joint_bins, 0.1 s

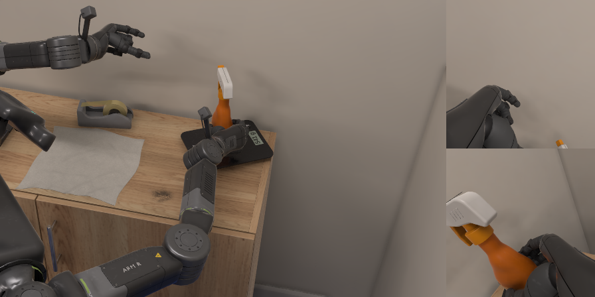R joints 93 -1 -82 53 -150 28 -54, 755 174 890, 30 87 -40, 95 -32 0, 50, tips 15 15 125, 21 80 125, 4 80 125, -13 79 122, -28 74 109. L joints 118 65 -74 120 42 -86 143, 591 310 1115, 87 -34 -36, -36 -93 1, 55, tips 15 1 124, 15 -94 125, 6 -43 74, -9 -40 66, -22 -39 60. Torso joints 144. Camera -88 -942 1990, 46 61 -64, 82 -56 6

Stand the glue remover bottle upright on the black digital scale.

128 132 128 134 128 130 129 167 128 122 128 128 133 128 128 132 128 128 133 128 128 136 128 128 128 128 128 128 128 128 147 128 128 128 128 128 128 128 128 128 128 128 128 128 128 128 128
